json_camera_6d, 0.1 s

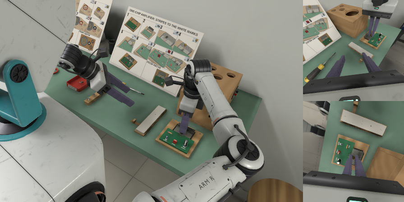R 120 101 869, -9 76 65, 37 -58 73, 11. L -88 -19 876, 63 46 63, 26 64 -72, 70. Base. Camera 1469, 9 -76 -65
{"right": {"position": [0.120, 0.101, 0.869], "rotation": [-0.924, -0.305, 0.231, 0.372, -0.576, 0.728], "gripper": 0.011}, "left": {"position": [-0.088, -0.019, 0.876], "rotation": [0.735, -0.614, -0.287, 0.257, 0.644, -0.720], "gripper": 0.070}, "base": [0.000, 0.000, 0.000]}

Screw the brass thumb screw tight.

{"right": {"position": [0.120, 0.102, 0.870], "rotation": [-0.661, -0.529, 0.532, 0.745, -0.379, 0.549], "gripper": 0.000}, "left": {"position": [-0.088, -0.019, 0.876], "rotation": [0.735, -0.614, -0.287, 0.257, 0.644, -0.720], "gripper": 0.070}, "base": [0.000, 0.000, 0.000]}
